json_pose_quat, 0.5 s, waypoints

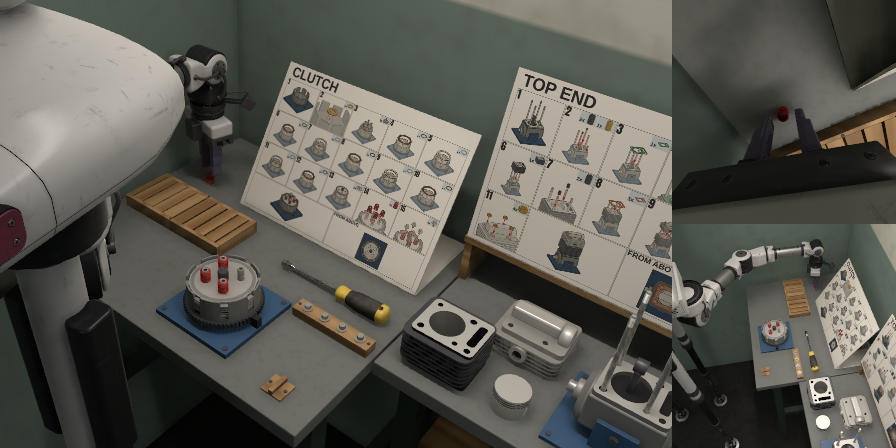R 859 232 843, 0 -1 -100, -44 -90 1, 30. Base. Camera -182 -522 1643, 74 33 -59, 45 -89 6
{"arm": {"position": [0.859, 0.232, 0.843], "rotation": [0.003, 0.974, -0.225, 0.003], "gripper": 0.030}, "base": [0.000, 0.000, 0.000]}

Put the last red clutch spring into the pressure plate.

{"arm": {"position": [0.856, 0.235, 0.824], "rotation": [-0.001, 0.974, -0.225, 0.004]}}
